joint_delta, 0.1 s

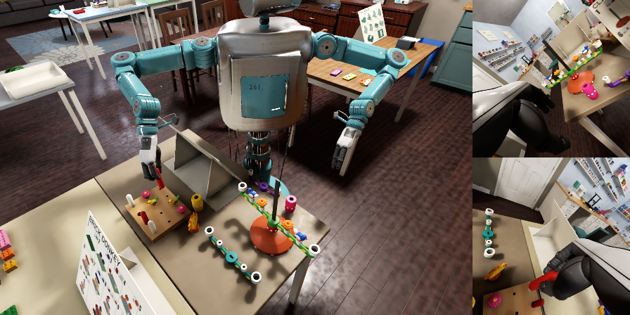R joints 80 83 -82 113 59 -55 51, 479 -415 1009, 1 4 -100, 99 -17 0, 12, tips 15 32 125, 21 59 125, 4 59 126. L joints 17 78 -42 129 36 -26 31, 400 251 926, 21 -14 -97, -79 56 -26, 59, tips 15 -10 124, 21 -83 125, 4 -84 125. Torso joints 350. Base. Camera 1112 -171 1628, -74 3 -67, 7 100 -3

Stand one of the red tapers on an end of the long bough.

R556469502519573471416488t500508497i500495498m500496498 L499497499497498501499499t500501500i500499500m500500500 T502 B500500500
